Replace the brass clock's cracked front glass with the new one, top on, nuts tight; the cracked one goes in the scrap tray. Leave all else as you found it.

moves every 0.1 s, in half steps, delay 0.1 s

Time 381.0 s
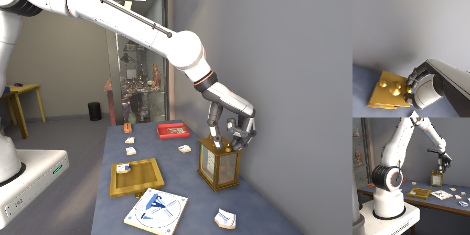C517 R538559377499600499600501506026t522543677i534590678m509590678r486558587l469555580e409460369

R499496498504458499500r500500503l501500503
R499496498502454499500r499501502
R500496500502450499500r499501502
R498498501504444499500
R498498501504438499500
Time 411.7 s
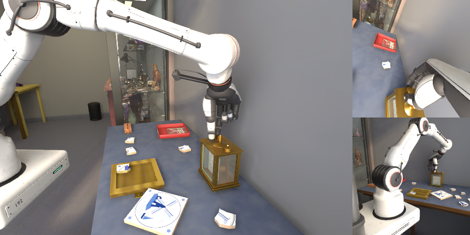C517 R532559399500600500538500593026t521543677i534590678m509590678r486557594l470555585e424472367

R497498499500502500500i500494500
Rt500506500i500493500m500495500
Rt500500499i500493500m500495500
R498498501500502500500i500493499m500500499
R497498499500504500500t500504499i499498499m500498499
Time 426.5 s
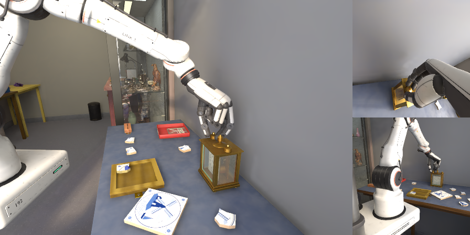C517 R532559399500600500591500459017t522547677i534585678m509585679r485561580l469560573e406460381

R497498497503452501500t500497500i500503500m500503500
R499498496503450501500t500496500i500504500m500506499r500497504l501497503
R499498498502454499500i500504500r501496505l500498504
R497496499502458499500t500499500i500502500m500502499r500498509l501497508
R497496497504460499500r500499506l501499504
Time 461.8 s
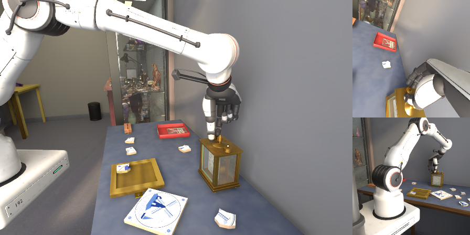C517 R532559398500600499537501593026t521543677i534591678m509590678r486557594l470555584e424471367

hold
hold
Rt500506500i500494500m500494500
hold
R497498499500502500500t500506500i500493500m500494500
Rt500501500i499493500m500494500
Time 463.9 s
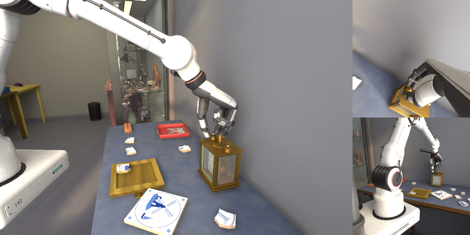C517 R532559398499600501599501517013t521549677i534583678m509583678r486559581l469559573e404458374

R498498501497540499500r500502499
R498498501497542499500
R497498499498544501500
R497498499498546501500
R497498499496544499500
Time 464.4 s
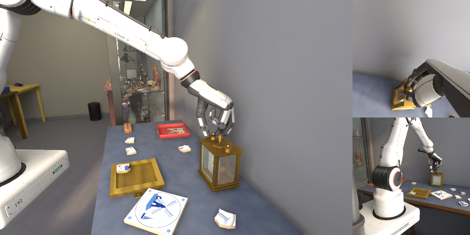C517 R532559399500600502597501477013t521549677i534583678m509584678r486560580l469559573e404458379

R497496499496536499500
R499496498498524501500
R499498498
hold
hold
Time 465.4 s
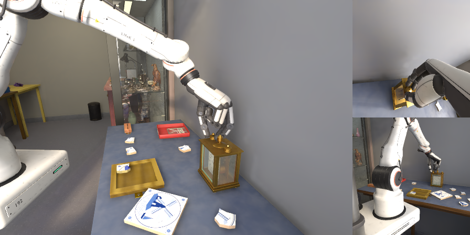C517 R532559399500600500593500463016t520547677i534584678m509585679r486560580l469559573e406459381

R497498497502450499500t500497500i500503500m500503500
R497498497502452499500t500496500i500505500m500505499r500499502l501498503
R499496496502456499500t501497500m500505499r500497509l501497505
R499498496502458499500m500502500l501497508
R499500496502460499500r500499505l500499505
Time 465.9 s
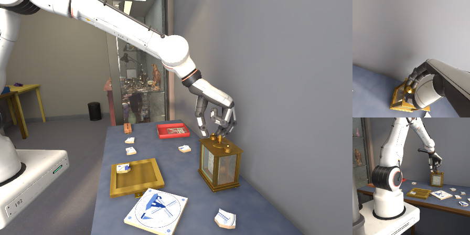C517 R532559399500600499600500508026t521543677i534590678m509591678r486557587l470556578e404458375

R499500496503460501500m500499500r500500503
R499498498504460501500r500500503l500500502
R497498499504460501500l501500502
R497498499502456499500r500500503l501500502
R497498499502452499500r500500503l501500502
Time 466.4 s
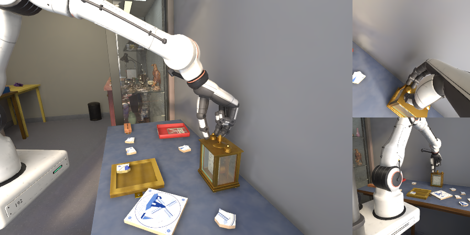C517 R532559398500600499589501546026t521543677i534590678m509590678r486557592l470556582e408459372

R499498498504446501500l500500502
R499498498504440501500
R499500496503440501500
R497500499503444501500
R497500499503454503500
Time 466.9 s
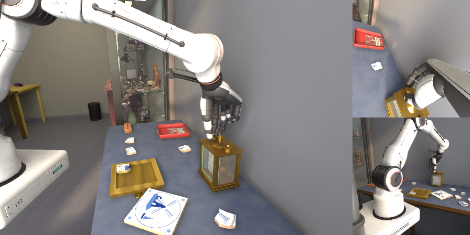C517 R532559398501600499557500582026t521543677i534590678m509590678r486557594l469556584e416465369

R497502499501464504500
R497502497501476502500
R497500499
hold
hold
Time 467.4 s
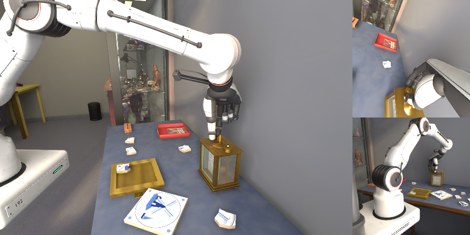C517 R532559398500600500536500593026t521543677i534590678m509590678r486557594l469556584e424472367

hold
Rt500506500i499494500m500495500
R497498499500502500500
Rt500506500i500494500m500495500
Rt500501500i500494500m500495500
R497498499500502500500t500500499i500499499m500495500
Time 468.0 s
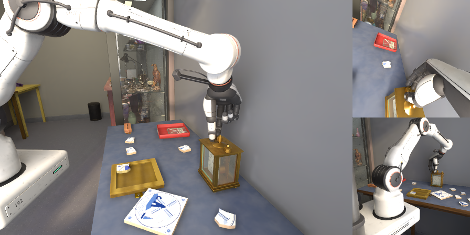C517 R532559398500600500537500593016t521547678i534584679m509584678r486557594l469556584e424472367

R497498499500504500500t500504499i500498499m500499500
R497498499500514500500t501509498i499497499m500499499r500500499l501500499
R497498499500526500500t501512497i499495499m500498498r500500496l501501496
R496498499500540500500t501510497m500497498
R498498501499552498500t502510497i499495498m500496498r500500496l501501496
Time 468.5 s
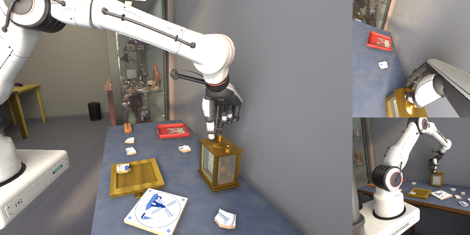C517 R532559398499600500551500586014t521548677i534583678m509584678r486557591l470557582e421469368

R498498501499560498500t502511497i499494498r500500496l501501497
R496496501499560498500r500500496l500501497
R496496501499556498500m500496498r500501496l500501497
R496498501497550499500r499501496l500501497
R498498501497546499500t503511497r499501496l500501497
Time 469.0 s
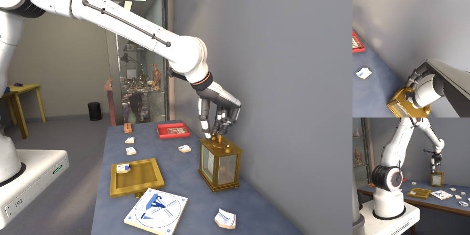C517 R532559398499600501588500548014t520549677i534583678m509584678r486558585l470558577e410461371

R498498501497544499500
R496498501497542499500r500501497l500501497
R496498501497540499500
R498498501497540499500
R498498501497540499500m499495498r500502498
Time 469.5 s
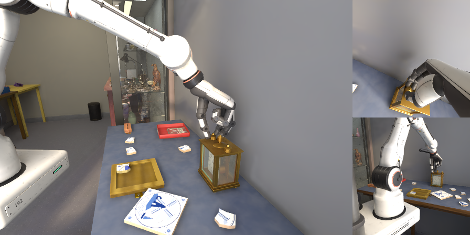C517 R532559398499600501600500509013t521549676i534583678m509584678r486559581l469560573e404458374

R498498501497540499500
R498498501498542501500
R498498501498548501500
R497498499496544499500
R497498499496536499500
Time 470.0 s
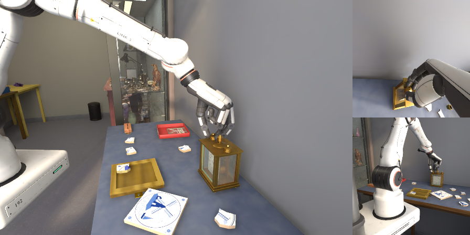C517 R532559399500600501594500466013t521549676i534583678m508584678r486561579l469560572e405459380

R499498498498524501500
R499498498498510501500
hold
hold
hold
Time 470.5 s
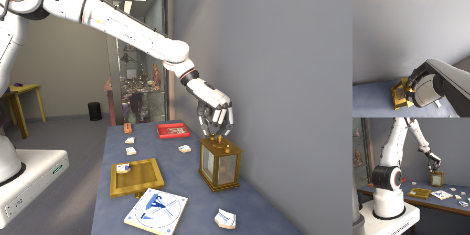C517 R532559399500600500590500456013t521549676i534583678m508583677r486561579l469560572e406460381

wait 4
Rt501505499i499497499m500498499
R499498496500496500500t500501500i500499500m500499500
R499496496500486500500t500499500i500501500m500501500
R497496497500474500500t500499500i500502500m500502500
R497498497502460499500t500498500i500503500m500503500
R497498499502450499500t500497500i500503500m500503500
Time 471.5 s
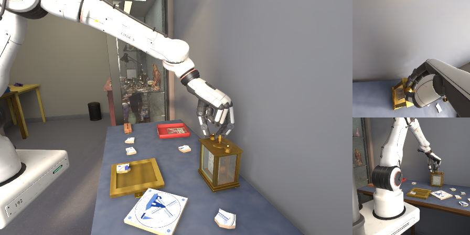C517 R532559399499600499594500465016t521547677i534585679m508584678r486561579l469560572e405459380

R497498497502450499500t500495500i500505500m500505500r500500504l501498504
R499496496502456499500t500497500m500503500r500498505l500498504
R499496496502460499500i499502499m501502500r500497510l501497508
R499496498504460499500l500499505
R499498498504460499500r500500505l500500505
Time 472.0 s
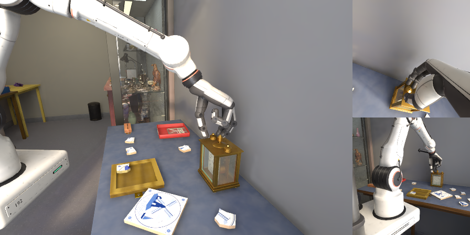C517 R532559398499600499600501508026t521543677i534590678m508589678r486558585l469557577e404458375

R499498496502460499500r500500503l500500502
R497498499503460501500r500500503l500500502
R499496498503456501500l501500502
R499498498502452499500r500499502l501500502
R499498498504446499500
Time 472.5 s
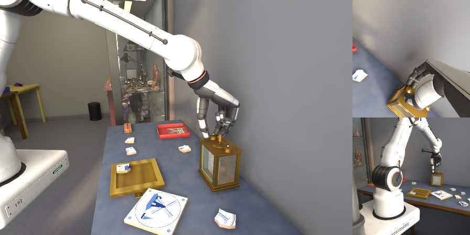C517 R532559398500600498587501550026t521543677i533590678m509590678r486558593l469557583e409460371

R497498499504438501500l500499501
R499498498503438501500l500499501
R499498498503444501500
R497500499503452503500
R497500499503464503500
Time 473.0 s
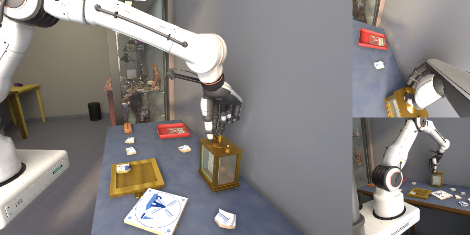C517 R532559398501600499548500588026t521543677i533590678m509590678r486557594l470556584e421469368

R497500499503478501500
hold
hold
hold
Rt500504499i500499500m500498500
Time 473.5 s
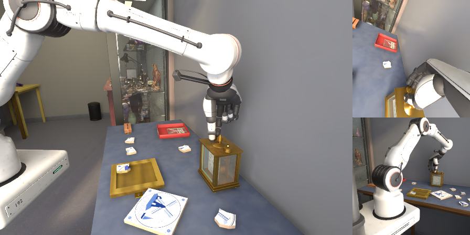C517 R532559398500600500536500593026t521543677i533590678m509590678r486557594l470556584e424472367

Rt500506499i500497500m500495500
R497498499500502500500t500506500
Ri500497500m500495500
R498498501500502500500t500498500i500496500m500499500
R498500501500504500500
R497500499500514500500i500496501m500501500
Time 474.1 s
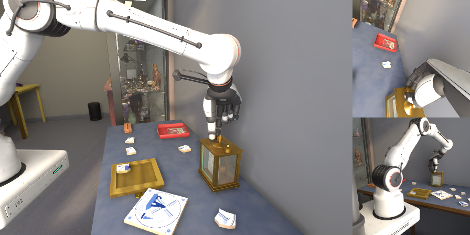C517 R532559398500600500538500593018t521546677i533585678m509585678r486557594l470556584e424472367

R497498499500526500500i500496500
R497496499500540500500t500503499i500500499m500498499
R497498499497552499500t501507499i500499499m500496499r500501497l501500498
R497498499497558499500t501511498i499498499m499495498r500500496l501501496
R497496499499562498500t501509498i499496499r500500496
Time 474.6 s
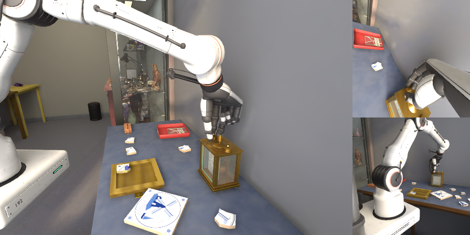C517 R532559398499600500567501574016t521547676i534584678m509584678r486557592l470556583e417466368

R497496499499556498500t501509498i499495499m500495498r500500496l501501496
R497496499497550497500r500500496l501501497
R497498499497546499500r499500496l500501497
R497498499497542499500i499495498r499501496l500500497
R497498499497540499500r500501496l500501497
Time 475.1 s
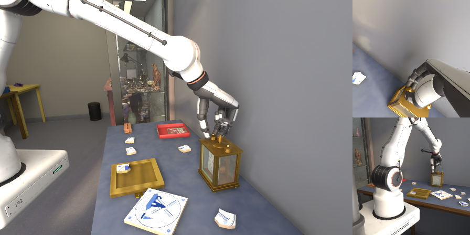C517 R532559398499600501594501533014t521549676i534583678m509584678r486557586l470558578e407459372

R497498499497540499500
R497498499497542499500r500501497l500501497
R497498499498542501500
R497498499498542501500r499502498l500501498
R497498499497544499500
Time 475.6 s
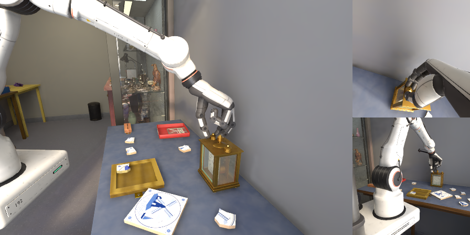C517 R532559398499600501600501495014t521549676i534583678m509584678r486558581l469559573e404458376

R497498499497546499500
R497498499497544499500r500502499l500500499
R499496496498536501500
R497496497500524500500
hold
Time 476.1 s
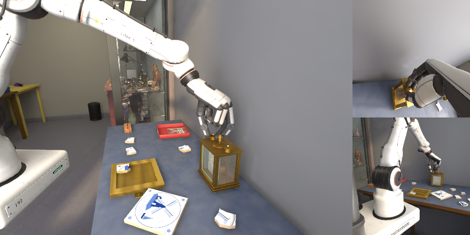C517 R532559399500600501590500457014t521548676i534583678m509584678r486561580l469559572e406459381

Rt500507498i499496499m499496499
R499498498498500501500t500508498m499495499
Rm499495498
R497498497
Rt500504499i500498499m500498499
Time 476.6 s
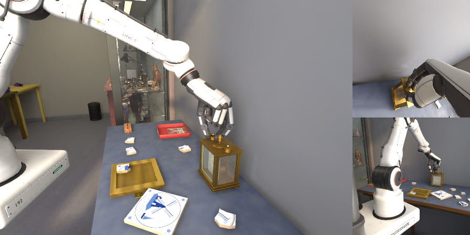C517 R532559399500600500590500456014t521548676i534583678m508583678r486561580l469559572e406460381

R497496497500498500500t500501500i501500500m500501500
R497496497500490500500t500499500i500501500m500501500
R497496497502480499500t500498500i499502500m500502500
R497496497502466499500t500498500i499502500m500502500
R497496497500454500500t500497500i500503500m500503500
R497498499500450500500i500504500m500503500
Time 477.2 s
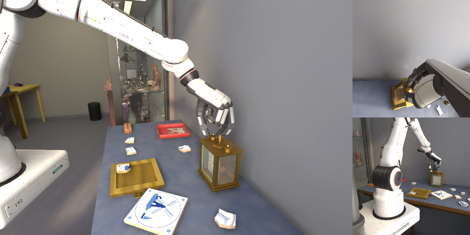C517 R531559398500600500597500474020t521546677i534586678m509586678r486561580l469559572e404458378

R499496498502452499500
R499498496504458501500t500499500m500502500r500499502l501498504
R499498496504460501500r500497509
R499498498502460499500r500499507l501497508
R499498498502460499500r500499504l500499505
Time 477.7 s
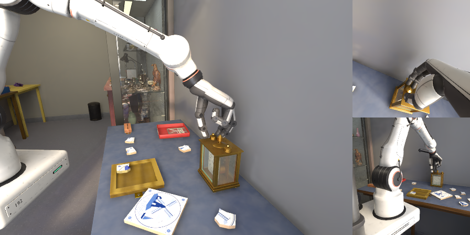C517 R531559398499600499599501512025t521544677i534590678m509589678r486559583l469558575e404458375

R499498498502460499500r500500503l500499503
R499496498504456499500l501500502
R499496498504452499500r500500503l501500502
R499496498504450499500r500500503l501500502
R499496498503444501500r500500503l500500503
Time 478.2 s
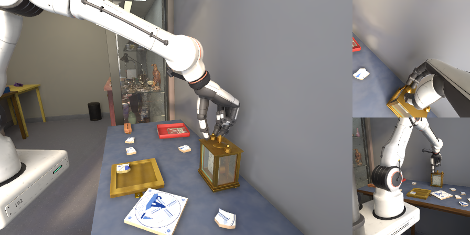C517 R532559398500600499586501551025t521543677i534590678m509590678r486558590l470556581e409460371

R499498498503436501500
R499500498504440501500r500499502
R499500498504448501500l501499501
R499500498503460501500
R499500498503470501500
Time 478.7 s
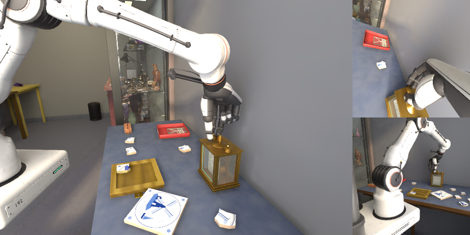C517 R532559398500600500548500588025t521543677i534590678m509590678r486558593l469556584e420468368

R499498498503484501500
hold
R497498499500500500500
hold
R498498501t500503500i500497500m500497500
Rt500505500i500495500m500495500
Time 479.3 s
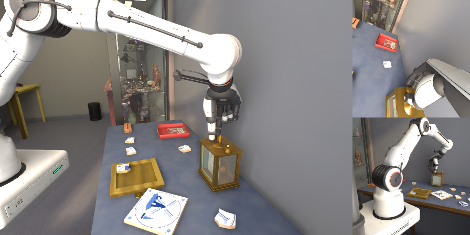C517 R532559398500600500536500593025t521543677i534590678m509590678r486557594l470555585e424472367

R497498499500502500500t500505500i500495500m500495500
R497498499t500505500i500495500m500495500
Rt500499500i500495500m500494500
R497498499500502500500t500501499i500499499m500499499
R497498499500504500500t500506498i499498499m500498498r500500499l500501499
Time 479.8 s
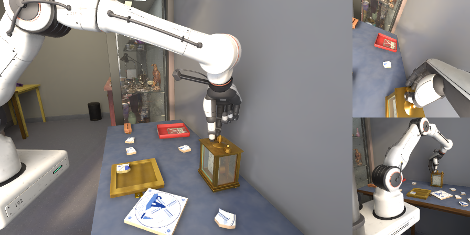C517 R532559398500600500536500593016t521547677i534584679m509584679r486557594l470555585e424472367

R497498499500514500500t501511497i499498498m500497497r500500496l500501497
R497498499500526500500t501512497i499496499m500495498l501501496
R497498499499540498500r500500496l501501496
R497498499499552498500r500500496l501501496
R497498499499560498500r499500496
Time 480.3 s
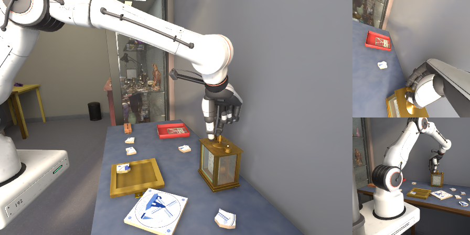C517 R532559398499600500554500584014t521549676i534584678m509584678r486557589l470556581e419468368

R498498501499560498500i499495499r499501496l500501497
R498498501497556499500r500501496l500501497
R497498499497550499500
R497498499497546499500r500501496l500501497
R497498499497544499500
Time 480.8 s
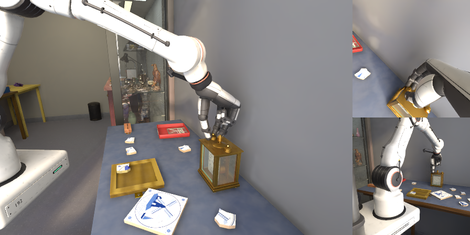C517 R532559398499600501591501541014t521549676i534584678m509584678r486558583l470558575e407459372

R497498499497542499500
R497498499497540499500i499495498r499502498l500501498
R497498499497540499500
R497498499497540499500
R497498499497542499500
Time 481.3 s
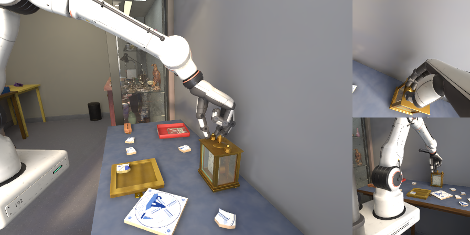C517 R532559398499600501600501507014t521549676i534584678m509584678r486560580l469560572e404458375

R497498499498544501500
R499498498498546501500
R499498498497546499500
R499498498497538499500
R499498496498522501500
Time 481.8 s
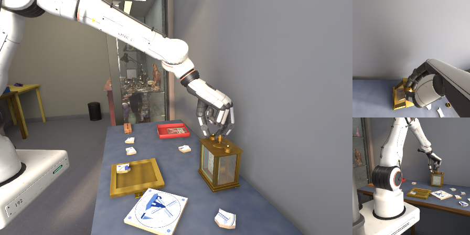C517 R532559399500600500593500463014t521549676i534584678m509584678r485560580l469560572e406459381

R499498496500508500500
hold
hold
Rt501507498i499497499m500497499
R497496497498496501500t500502500i500499500m500499500
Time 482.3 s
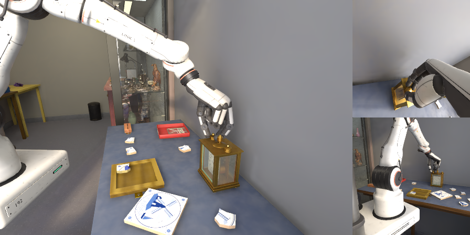C517 R532559399500600500590500456014t521549676i534584678m509584678r485560580l469560572e406459381

R497496497500486500500t500499500i500501500m500501500
R499496496500472500500t500499500i500501500m500501500
R499496496500460500500t500498500i500502500m500502500
R497498499503450501500t500498500i500502500m500503500
R497498499503450501500t500496500i500504500m500504500
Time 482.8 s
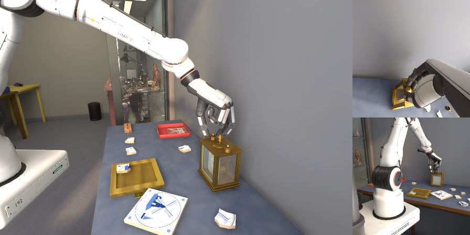C517 R531559399499600499599501484019t521546677i534586678m509586678r485560580l469560572e404458378

R499496496502454499500t500497500m500503500
R499496496504458499500m500503500r500500504l501498504
R499496496504460499500r500498505l500498504
R499496496504460499500r501498510l500497508
R499496498502460499500r501498507l500499504
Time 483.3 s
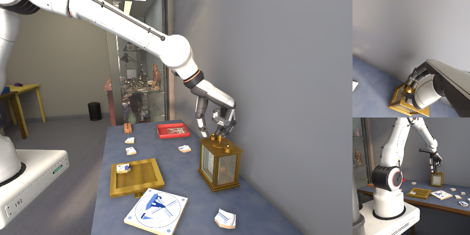C517 R531559398499600499598501520026t521543677i534590678m509590678r486559584l469558576e405458374

R499496498502460499500r500500505
R499496498504456499500r499500503l501500502
R499498498504450499500r499500503
R501496497504446499500l501500502
R501496497504440499500r500499502l500500502
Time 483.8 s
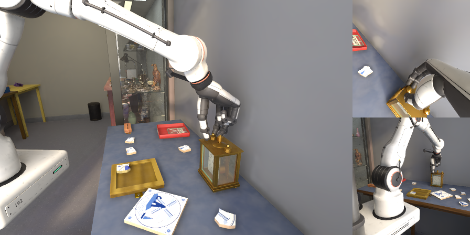C517 R531559398499600499577501563026t521543677i534590678m509590678r486558592l469557581e411462370

R501496497504438499500l500500502
R501498497503444501500
R501500497503454501500l501499501
R499500498502464499500l501499501
R499498498502476499500l501499501
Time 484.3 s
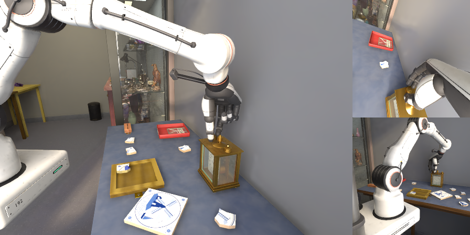C517 R532559398500600499542501591026t521543677i534590678m509590678r486557594l469556584e421469368

hold
R499498498
hold
hold
Rt500506500i500494500m500494500
R497498499500502500500
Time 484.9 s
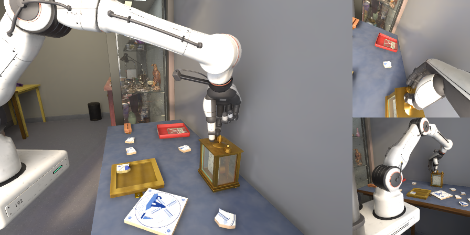C517 R532559398500600500536500593026t521543677i534589678m509590678r486557594l470555584e424472367

Ri500494500m500494500
Rt500500499i500494500m500494500
R497498499500502500500t500503499i499498499m500498499
R497498499500504500500t501507498i499497499m500497498r500501498l500500498
R497498499500514500500t501511497i499497498m500497497r500500496l501501496
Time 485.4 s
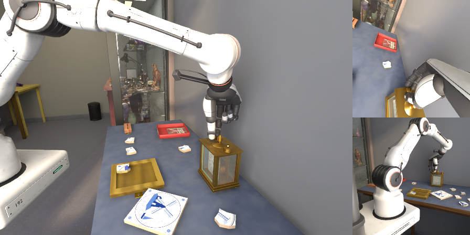C517 R532559398500600500538500593016t521547677i534583678m509584678r486557593l470555584e424472367

R497498499500526500500t501511497r500500496
R497498499499540498500i499495498m500495498r500500496l501501496
R497496499499552498500r500500496l501501497
R497496499499560498500r500501496l501501497
R497498499499560498500r500501496l500501497
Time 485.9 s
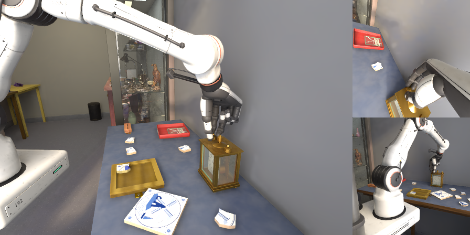C517 R532559398499600500567501574014t521549676i534583678m509584678r486557587l470557578e417465368

R497498499499556498500
R497498499497550499500r500501496l500501497
R497498499497546499500
R497498499497542499500t502509498r500501496l500501497
R497498499497542499500
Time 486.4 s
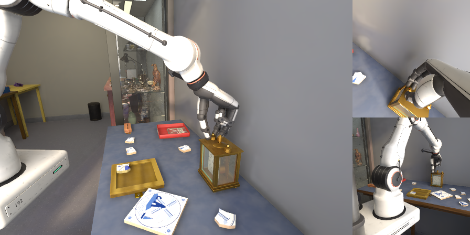C517 R532559398499600501595501530014t521549676i534583678m509584678r486559582l469559574e406458373

R497498499497542499500r499502498
R497498499497540499500
R497498499497540499500
R497498499498542501500
R497498499498544501500
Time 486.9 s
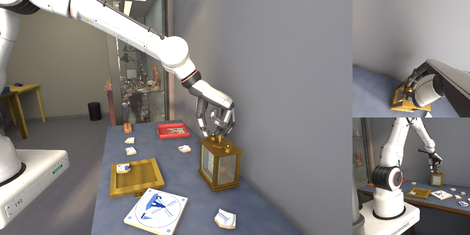C517 R532559398500600501600500491014t522549676i534583678m509584678r486560580l469559572e404458377

R497498499498548501500
R499498496497544499500
R499498496497536499500
R497498499498524501500
hold
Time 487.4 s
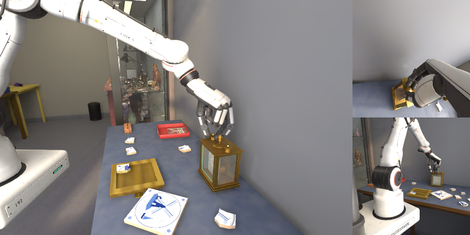C517 R532559399500600500591500458014t522549677i534583678m509584678r486560580l469559572e406459380

hold
hold
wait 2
R497496497t500505499i499497499m500498499
R497494497500496500500t500499500i500499500m500499500
R497494497500486500500i500501500m500501500
